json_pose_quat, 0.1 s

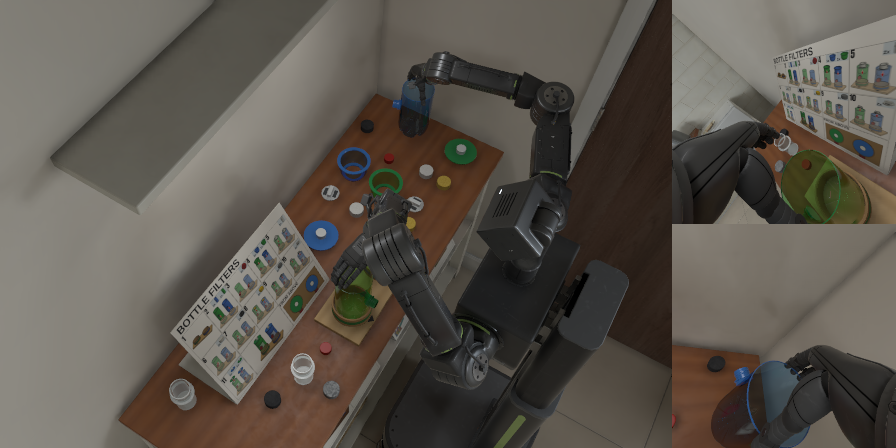R 549 -521 230, 0 0 -100, 76 -65 0, 81, tips 13 -10 103, 17 90 104, 3 89 105, -10 85 103, -23 84 88. L 401 78 247, 0 0 -100, -30 -95 0, 81, tips 13 20 97, 18 -99 98, 3 -100 99, -10 -100 96, -23 -97 79. Base. Camera 25 772 1704, 28 -45 -85, -85 -53 0
{"right": {"position": [0.549, -0.521, 0.230], "rotation": [0.001, 0.909, 0.416, 0.001], "gripper": 0.081, "thumb": [0.013, -0.010, 0.103], "index": [0.017, 0.090, 0.104], "middle": [0.003, 0.089, 0.105], "ring": [-0.010, 0.085, 0.103], "little": [-0.023, 0.084, 0.088]}, "left": {"position": [0.401, 0.078, 0.247], "rotation": [0.000, -0.988, 0.154, -0.002], "gripper": 0.081, "thumb": [0.013, 0.020, 0.097], "index": [0.018, -0.099, 0.098], "middle": [0.003, -0.100, 0.099], "ring": [-0.010, -0.100, 0.096], "little": [-0.023, -0.097, 0.079]}, "base": [0.000, 0.000, 0.000]}

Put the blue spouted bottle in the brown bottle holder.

{"right": {"position": [0.548, -0.521, 0.241], "rotation": [0.001, 0.909, 0.416, 0.000], "gripper": 0.072, "thumb": [0.012, 0.001, 0.106], "index": [0.017, 0.082, 0.106], "middle": [0.003, 0.087, 0.105], "ring": [-0.010, 0.083, 0.103], "little": [-0.024, 0.085, 0.087]}, "left": {"ring": [-0.010, -0.100, 0.097]}}
